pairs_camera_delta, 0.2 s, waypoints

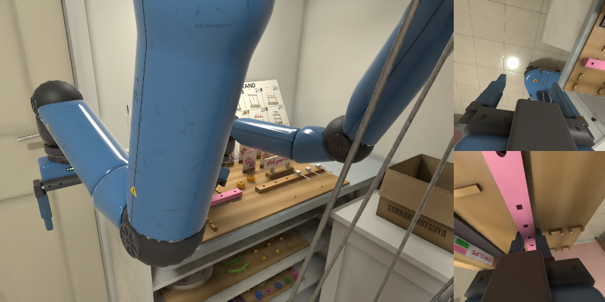R -77 144 856, -37 92 11, 57 32 -76, 26. L -295 123 617, -2 93 37, 82 -20 54, 94. Base. Camera 483, 2 -93 -37

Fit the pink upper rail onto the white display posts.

R: position x=-3 y=-43 z=-11 rotation rx=+0.1 ry=+0.0 rz=+0.0 grip=-26 | L: position x=+0 y=+0 z=+0 | base forward=+0 left=+0 turn_left=+0.0
